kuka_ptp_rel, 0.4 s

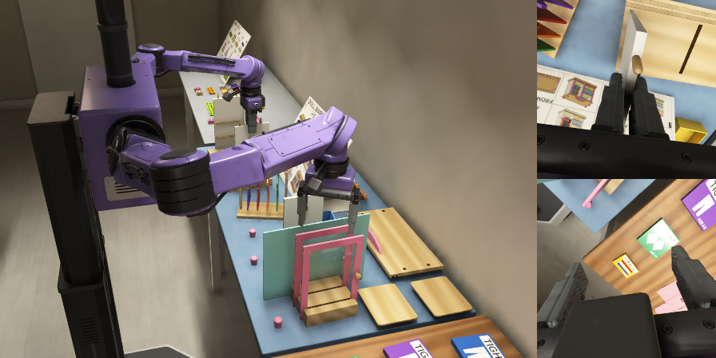R joints 154 72 30 113 -40 -105 4, 440 -370 348, 0 0 -100, 87 -50 0, 94. L joints 68 81 108 109 -62 -106 67, 453 396 237, 0 0 -100, -9 100 0, 13. Torso joints 828. Base. Camera 85 -1226 962, 22 84 -49, 97 -25 1

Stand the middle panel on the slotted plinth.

L: PTP_REL {A1 4.86, A2 0.10, A3 1.13, A4 0.43, A5 6.50, A6 -7.57, A7 4.03}
